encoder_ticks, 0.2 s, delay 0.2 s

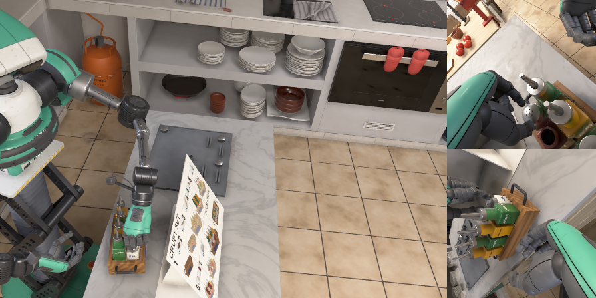R joints -51 67 23 125 121 -37 51, 323 -194 139, -2 100 -7, 68 -4 -74, 30, tips 15 24 125, 21 70 125, 4 69 125, -12 70 122, -28 72 109. L joints 72 12 -77 76 81 -59 -22, 483 -121 126, -1 2 -100, -18 98 2, 14, tips 15 -26 124, 15 -66 125, 7 -44 74, -10 -40 66, -21 -39 60. Torso joints 350. Base. Camera 917 -818 1232, -19 73 -66, 94 32 9
1466,2811,2310,3476,3424,1629,2634,30,15,24,125,21,70,125,4,69,125,-12,70,122,-28,72,109,2862,2187,1171,2912,2975,1375,1797,14,15,-26,124,15,-66,125,7,-44,74,-10,-40,66,-21,-39,60,350,0,0,2048

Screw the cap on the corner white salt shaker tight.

1467,2811,2309,3474,3425,1628,2632,30,15,24,124,21,70,125,4,69,125,-12,70,122,-28,71,109,2778,2163,1204,3069,2463,1212,2571,10,15,-29,124,15,-65,125,7,-44,74,-10,-40,66,-21,-39,59,350,0,0,2048
